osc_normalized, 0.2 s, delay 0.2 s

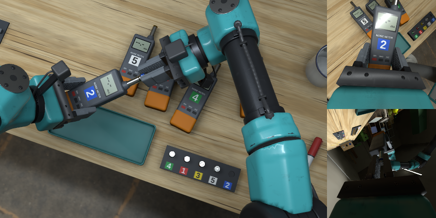R 713 68 176, -45 85 -28, -89 -40 20, 12. L 657 199 148, 35 -64 -69, -88 -47 -1, 55. Camera 491 11 920, 21 2 -98, 11 -99 0

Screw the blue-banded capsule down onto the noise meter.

[0.000, -0.001, -0.001, -0.280, 0.540, -0.177, 0.83, 0.000, 0.000, 0.000, 0.000, 0.000, 0.000, 0.05]
